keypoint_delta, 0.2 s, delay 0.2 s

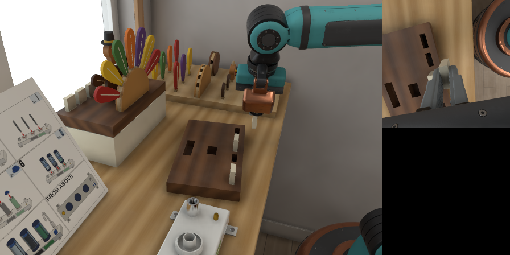R 177 416 792, 5 98 21, 98 -1 -19, 11. Base. Camera 554, 1 51 86, 100 -3 0

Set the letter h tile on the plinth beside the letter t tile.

R446528401510500496489501501 B500500500
